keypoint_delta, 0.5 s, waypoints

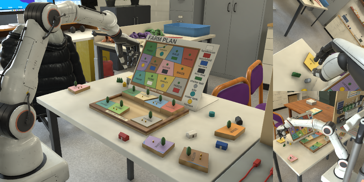R -49 387 1431, 15 99 -3, 56 -6 82, 24, tips 22 44 176, 33 89 178, 9 89 178, -14 58 94, -30 56 84. Base. Camera 1284, 0 35 93, 100 1 0

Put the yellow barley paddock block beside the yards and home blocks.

R549523550505499501509497498t500500500r500500499l500500500 B500500500
